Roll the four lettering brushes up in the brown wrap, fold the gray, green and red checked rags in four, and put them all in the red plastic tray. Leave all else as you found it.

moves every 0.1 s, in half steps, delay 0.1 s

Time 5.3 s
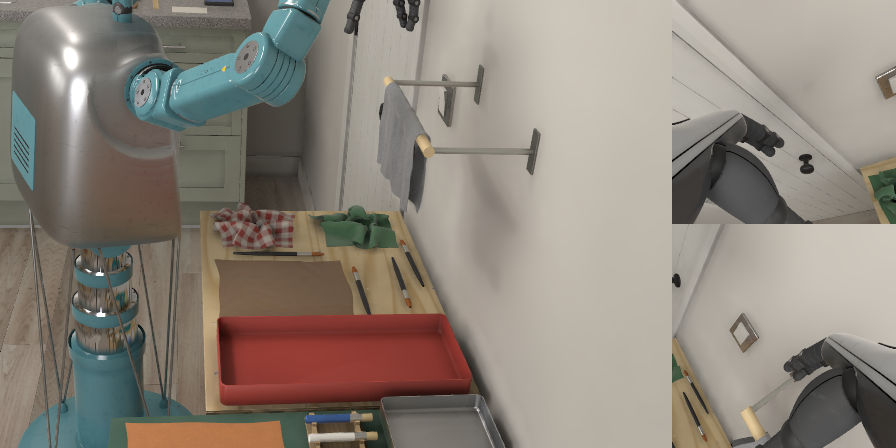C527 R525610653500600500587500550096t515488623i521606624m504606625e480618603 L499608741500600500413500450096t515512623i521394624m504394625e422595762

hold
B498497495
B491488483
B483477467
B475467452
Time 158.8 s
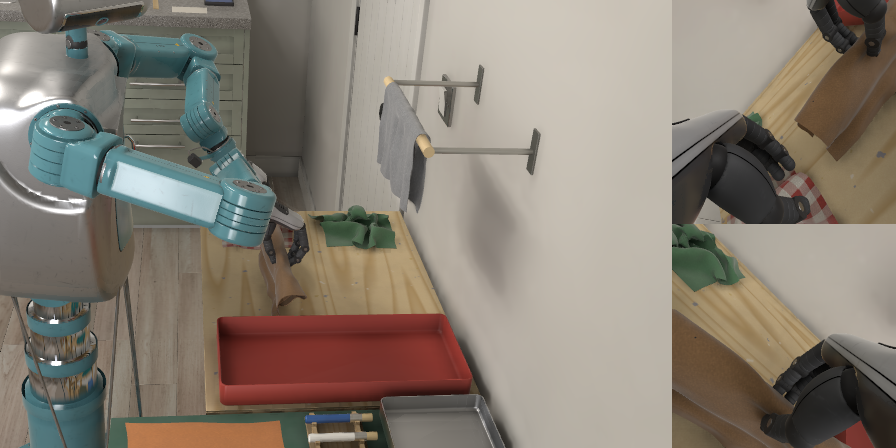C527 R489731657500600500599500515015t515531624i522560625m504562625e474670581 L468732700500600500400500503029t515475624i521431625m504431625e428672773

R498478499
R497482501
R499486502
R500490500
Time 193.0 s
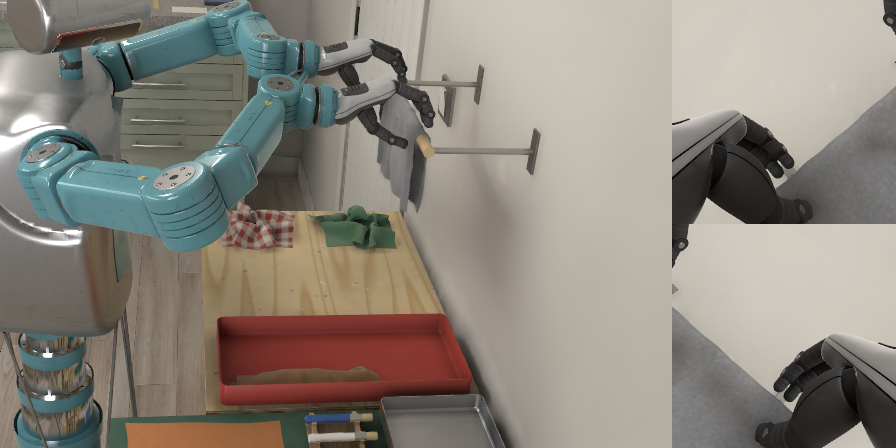C527 R539635593576564511564423509036t515522625i521572625m504573626e460637518 L533635641576564511436577490036t515479625i521428625m504428625e458632702

hold
hold
R500500500
hold
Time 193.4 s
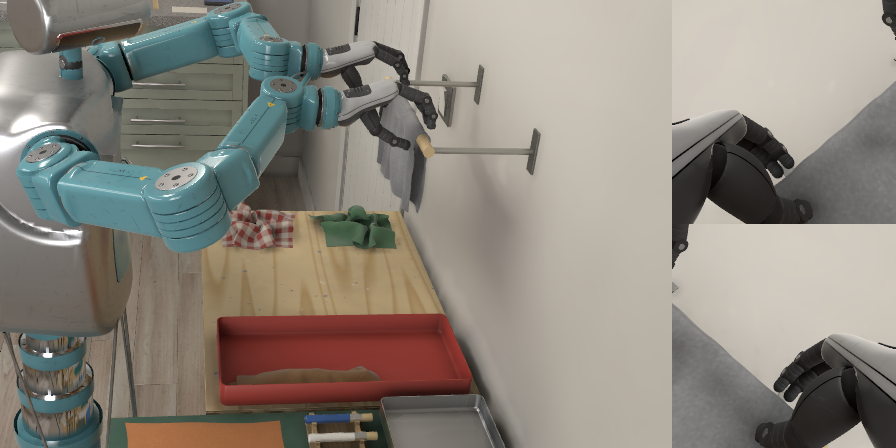C527 R540636593576564511564423509036t515522625i521572625m504573626e461637518 L533635640576564511436577491036t515479625i521428625m504428625e458632702

Rt500503500i500498500m500497500 Lt500496500i500502500m500502500
Rt500506500i500495500m500494500 Lt500493500i500504500m500505500
Li500504500
Rt500505500i500495500m500494500 Lt500494500i500504500m500505500
Rt500505500i500495500m500494500 Lt500494500i500504500m500505500
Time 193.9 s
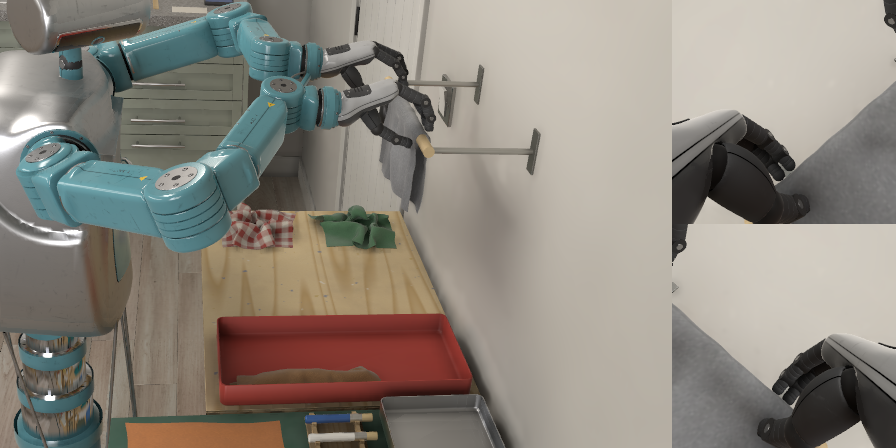C527 R540636593576564511564423509025t515527625i521568625m504567626e461637518 L533635640576564511436577491025t515472625i521432625m504433625e458632702

Rt500505500i500495500m500494499 Li500504500m500505500
Rt500505500i500495500m500494499 Lt500494499i500504500m500505500
Rt500505500i500495500m500493499 L502500501t500493499i500504500m500505500
Rt500506499i500495500 Lt500493499i500505500m500506500
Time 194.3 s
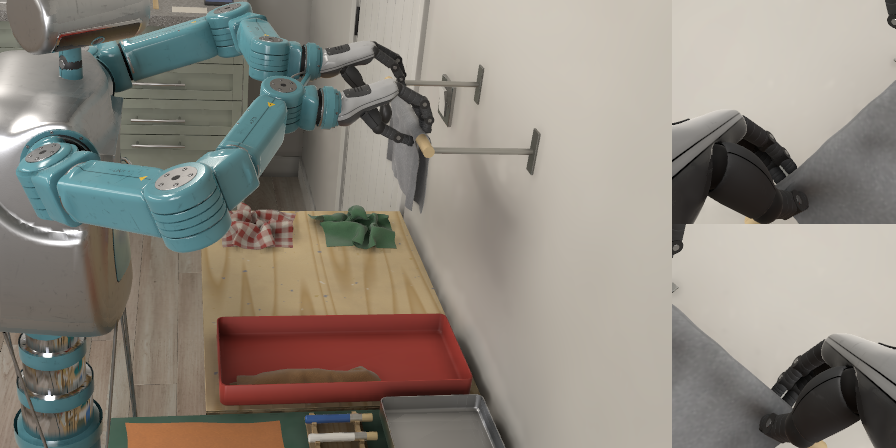C527 R539635593576564511564423509018t515530625i521563626m504563626e461637518 L533635640576564511436577491018t515470625i521437625m504437626e458632702

Rt500505499i500494500m500498499 Lt500497499i500505500m500506499
Rt500503499i500493499 Li500505500m500502499
Ri500491499 Li500506500
Rt500507498i499494498m500495498 Li500507499
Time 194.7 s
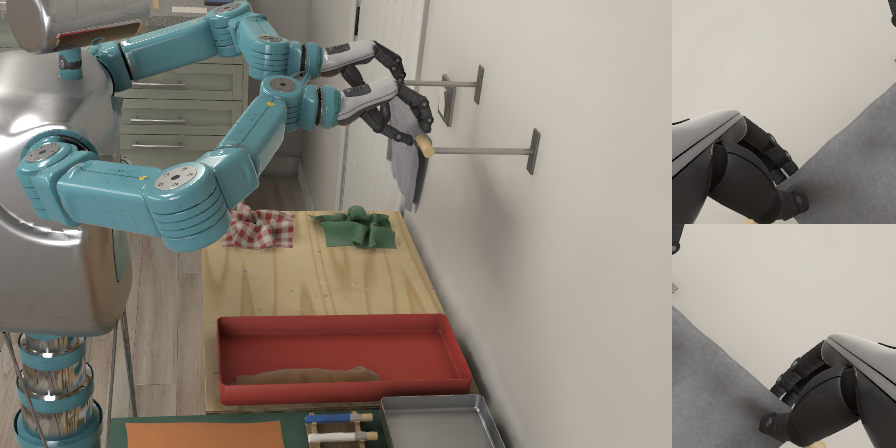C527 R539635593576564511563423509017t515530625i522561627m504562626e461637518 L533635640576564511437577491018t515472625i521439626m504438626e458632702

Rt500509498i499493498 Lt501493499i500504499m501503499
Lt501490498i500506498m501505499
hold
Rt500509498
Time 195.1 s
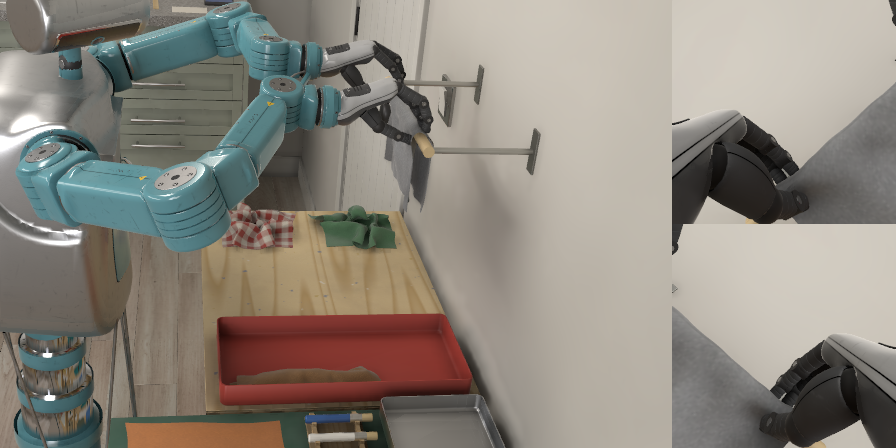C527 R539635593576564511563423509016t515531625i521561627m504562626e461637518 L533635641576564511437577490017t515471625i522439627m504439626e458632702

Li499507498
hold
hold
hold
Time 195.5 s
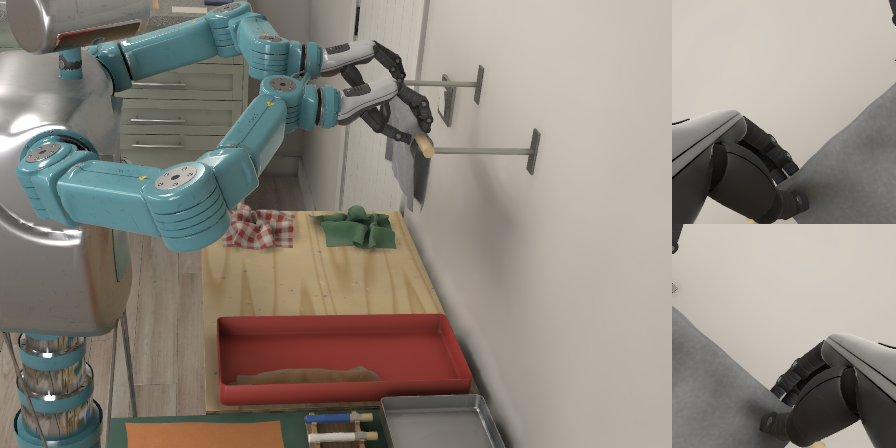C527 R539635594576564511563423509016t515531625i521561627m504562626e461637518 L533635641576564511437577491017t515471625i521439627m504439626e458632702

hold
Rm500495499
hold
hold
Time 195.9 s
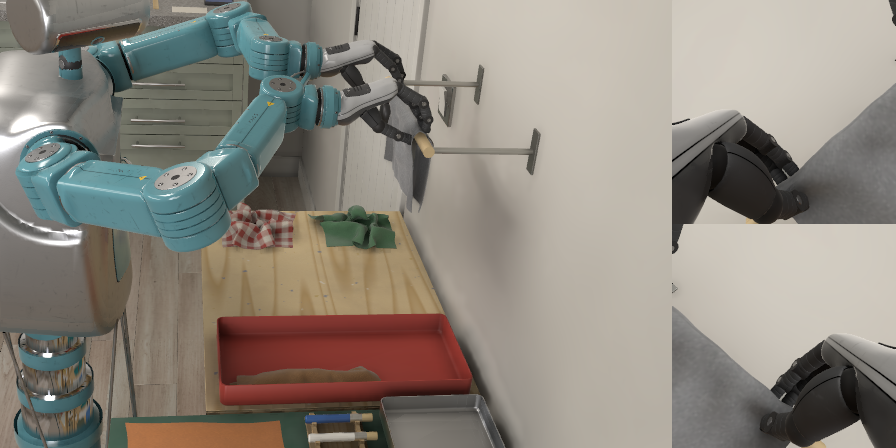C527 R539635594576564511563423509016t515531625i521561627m504562626e461637518 L533635641576564511437577491017t515471625i521439627m504439626e458632702

Ri500493497
hold
hold
R501504498 L500502500
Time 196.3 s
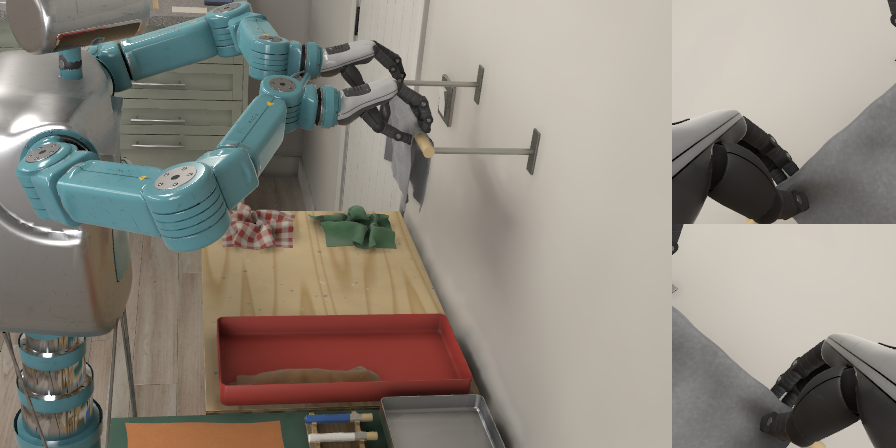C527 R539635594576564511563423509016t515531625i522561626m504562626e461637518 L533635641576564511437577491017t515471625i521439627m504439626e458632702

R501502498t501510497i499492498 L500500500t501489497m500505498
R498502499 L498498499i500508497
R497500498
R497500498m500494498 L497498498
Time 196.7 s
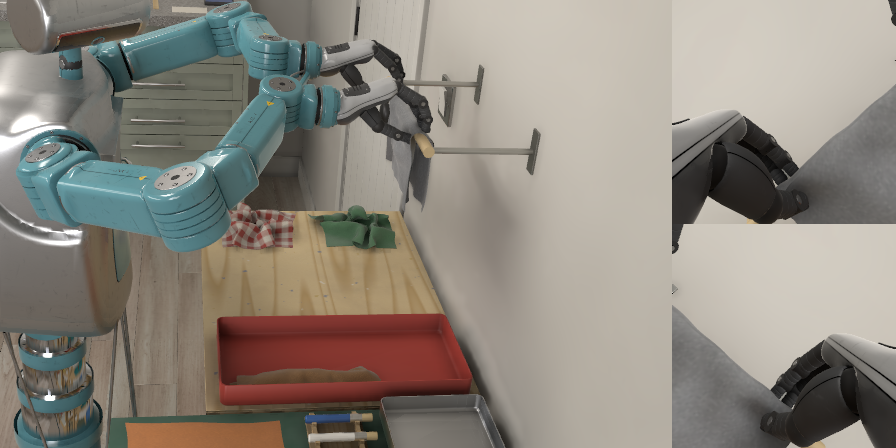C527 R539635593576564511564423509014t515532625i521561626m504562627e460637518 L533635641576564511437577491016t515471625i521440626m504439626e458632702

R498500499 L496498499
R497500501t500508498 L498498499
R497500501 L500500500
L500500500
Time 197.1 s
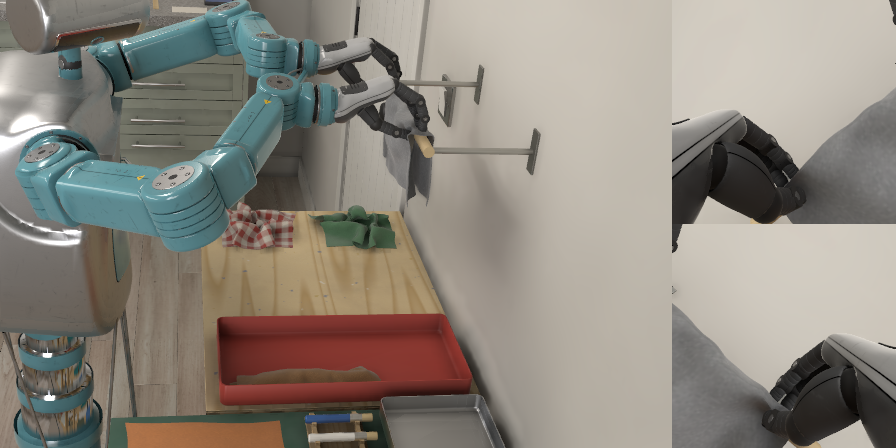C527 R538634593576564511563423509007t516536624i521557625m504559626e460637518 L532634640576564511437577491006t516465623i521445624m504442625e458631703

R500502500 L500500500
R500502500 L500500500
R498500499 L498498499
L497498501
